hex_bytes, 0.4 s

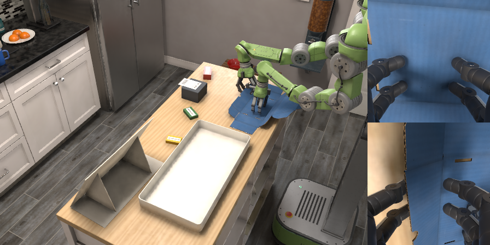R 366 1217 1745, 17 96 -22, 84 -26 -48, 37, tips 18 -28 147, 18 26 146, -18 27 147, -18 -28 147. L 412 1236 1608, 1 100 -1, 48 0 87, 56, tips 18 35 146, 18 -37 146, -18 -36 146, -18 35 146. Base. Camera 2133, 0 64 77, 100 1 0

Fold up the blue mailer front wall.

7FA7DC7F9800800800B4D80080080080080B80E80080C8008008008008008008008008008008DD80980C80780080C80480080080080080C80B800800800
